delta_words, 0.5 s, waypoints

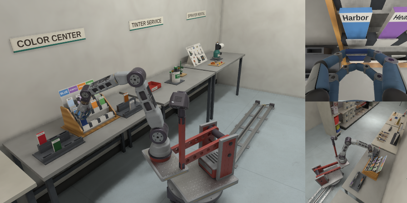R -570 768 1485, -35 90 26, 61 1 79, 43, tips 18 -28 146, 18 31 146, -18 5 140, -18 -5 139. Base. Camera 903, -2 41 91, 100 6 0

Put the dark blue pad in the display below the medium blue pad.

R right 4 down 23 near 5 close 15t501535484i501450475m500480487r500521487 B500500500
